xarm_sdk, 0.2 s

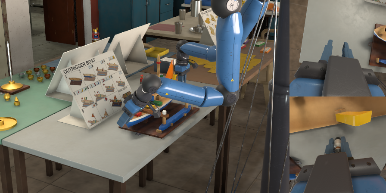R 546 -386 35, 0 0 -100, 0 -100 0, 21. L 410 420 143, 58 0 -82, 0 -100 0, 31. Base. Camera -561 1890 901, 48 -81 -35, -86 -51 0
right.set_servo_cartesian([545.5, -386.3, 35.0, -179.7, 0.3, 0.1])
right.set_gripper_position(186)
left.set_servo_cartesian([410.2, 420.3, 142.9, -179.7, -35.2, -0.2])
left.set_gripper_position(276)
base.move(0.0, 0.0, 0.0)

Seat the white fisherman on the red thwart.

right.set_servo_cartesian([543.9, -367.6, 63.6, -179.7, 0.3, 0.1])
right.set_gripper_position(89)
left.set_servo_cartesian([410.0, 420.5, 142.9, -179.7, -35.2, -0.2])
base.move(0.2, 0.0, 0.0)
